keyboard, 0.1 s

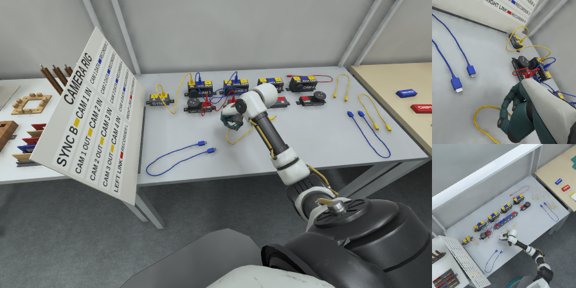R 75 575 518, 6 100 -3, -77 6 63, 0, tips 17 39 107, 19 51 108, 7 45 63, -10 43 56, -22 42 51. Base. Head -29 50. Camera 1403, 2 80 60, 100 -3 0

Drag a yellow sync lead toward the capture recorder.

> a5 f9 s1 j1
